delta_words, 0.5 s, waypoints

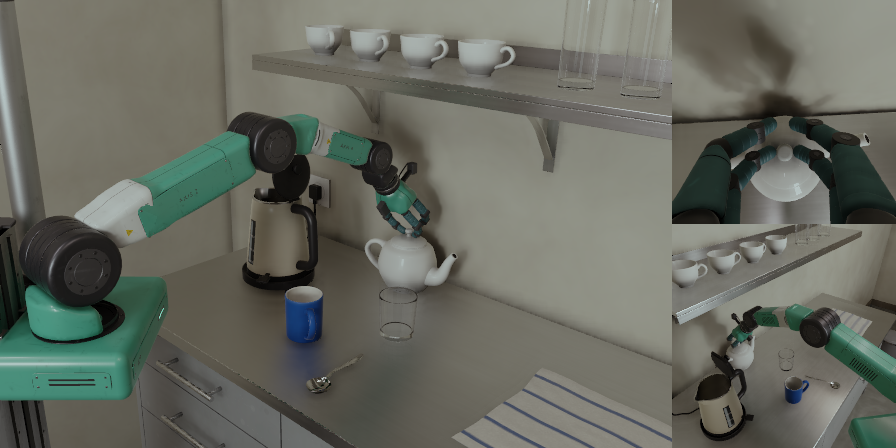R 188 581 1537, 44 79 43, 70 0 -72, 12, tips 18 -15 146, 18 14 146, -18 18 146, -18 -18 146. Camera 736, 0 35 94, 100 -1 0

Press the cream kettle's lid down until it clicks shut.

R left 1 up 11 open 15t500494501i500508501m500505500r500495500
